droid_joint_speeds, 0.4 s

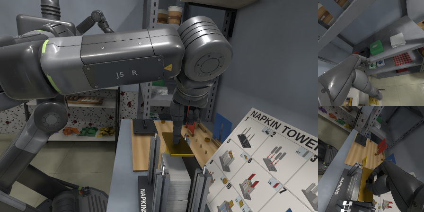R joints 119 109 -105 89 116 -90 -70, 260 -561 215, 0 0 -100, 57 82 0, 4, tips 15 33 124, 16 59 126, 6 45 63, -10 43 56, -22 41 51. L joints -7 89 50 116 91 -95 25, 338 425 401, 0 0 -100, -100 0 0, 96, tips 15 12 123, 21 -106 124, 4 -106 125, -13 -107 122, -28 -104 102. Torso joints 337. Base. Camera 39 -859 399, 46 83 -30, 88 -46 9

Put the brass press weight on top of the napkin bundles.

[-0.01, 0.03, -0.04, 0.02, 0.01, 0.08, -0.01, 1.00, 0.000, 0.000, 0.000, 0.000, 0.000, 0.000, 0.000, 0.000, 0.000, 0.000, 0.000, 0.000, 0.000, 0.000, 0.000, 0.00, 0.00, 0.00, 0.00, 0.00, 0.00, 0.00, 0.00, 0.000, 0.000, 0.000, 0.000, 0.000, 0.000, 0.000, 0.000, 0.000, 0.000, 0.000, 0.000, 0.000, 0.000, 0.000, 0.000, 0.000, 0.000, 0.000]
